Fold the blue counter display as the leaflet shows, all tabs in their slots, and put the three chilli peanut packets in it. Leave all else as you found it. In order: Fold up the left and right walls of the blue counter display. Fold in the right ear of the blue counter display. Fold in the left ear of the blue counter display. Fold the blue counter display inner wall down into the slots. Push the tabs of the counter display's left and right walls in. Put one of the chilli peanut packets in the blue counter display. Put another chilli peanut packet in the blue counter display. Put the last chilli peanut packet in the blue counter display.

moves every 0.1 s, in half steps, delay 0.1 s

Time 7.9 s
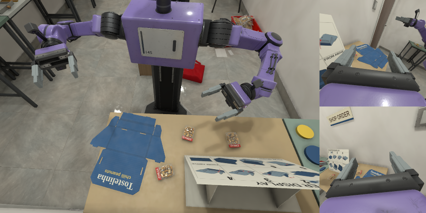C556 R420585334537507407407500463094e374617456 L541618329406507465465488593094e631622422

hold
B497500494
B490500479
B482501461
R498498509 L498496506 B478501450
B479501453
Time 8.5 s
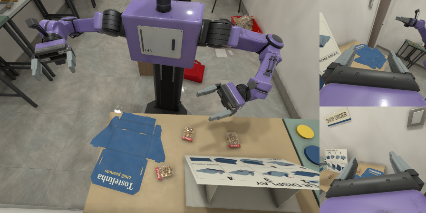C556 R413585347528507404404500471094e377617474 L533618332404507474473488596094e631622416

B485500468
hold
R503502490 L503504492
hold
hold
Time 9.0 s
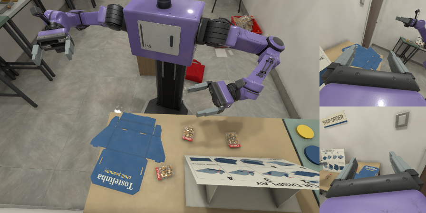C556 R408586356523507403403500477094e380617484 L527618334402507479479488597094e630622413

hold
hold
hold
hold
R501524488507504500492 L489500474504488505489
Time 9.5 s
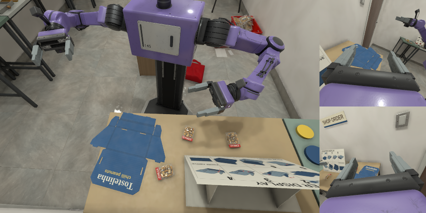C556 R408585356523507403403500477094e380617484 L527618334402507479479488597094e630622413

R502548477517510500476 L475502449509474512471
R505586456528518499500 L459510412516454515500
R506612442537522500484 L449522387522440514482
R507620438540524500500 L450534383525434504500
R506616442540524500500 L456542395526436495500
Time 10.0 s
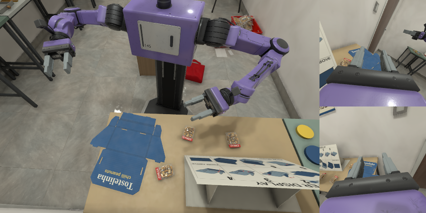C556 R409600349514523404401503486054e376609479 L520620319410504456456477587047e630617402

R507610448537524500483 L458550409528440486484
R506620445540526500500 L455564419532440477500
R508636436544528501483 L450586423542438464486
R508650429550530500500 L453604435548440449500e405432337
R511656426552532501487 L459614452554444438490
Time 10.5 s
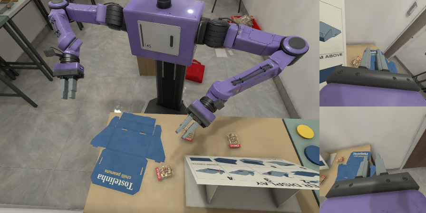C556 R411623337499548412400505504020e372592459 L512631303436527428423470557017e623600376

R511658428552532501500 L466614472555452429500
R510656433549530501495 L472610487555458426495
R507650443540526500500 L479610494546468435500
R506640452530520500500 L482614494537478448500
R501620466520512500500 L489608492524486468500
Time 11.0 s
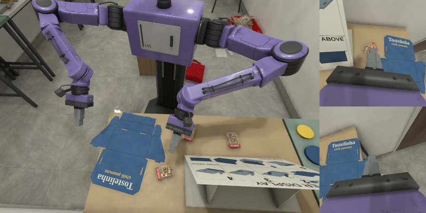C556 R412652325485571432403501523000e378582428 L507653298475569432404494529000e598587352

R500598477 L490592490
R498568486 L496566492
R499542492 L496542495
R498522496
R498510499
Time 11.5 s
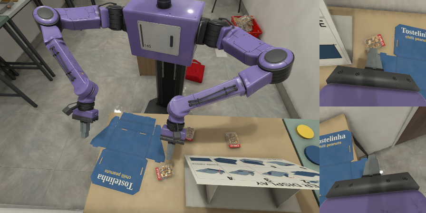C556 R412665321483575436403500525000e380586420 L505665297483574435403499525000e590589347

hold
hold
hold
R496516492 L497518498
R492532487500498500500 L493534492500498500500
R491546486 L493546492
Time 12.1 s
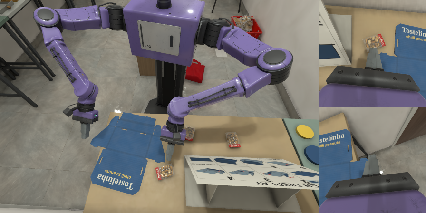C556 R411667321483575436403500525000e381587419 L505668296483574435403499525000e589590347

R493548490 L495548494
R496544495 L497544498
R500536500 L499536502
R504524501 L499524502
R508514499 L493514502
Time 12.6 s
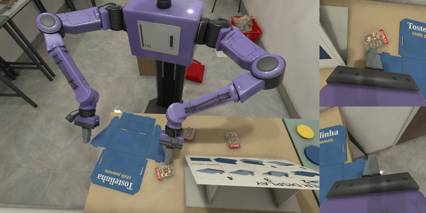C556 R410675320483575435403500525000e381591416 L504675296483574435403499524000e586594345

R510506497 L490508503
R511502496 L488508503501500498500
hold
L488508503
hold
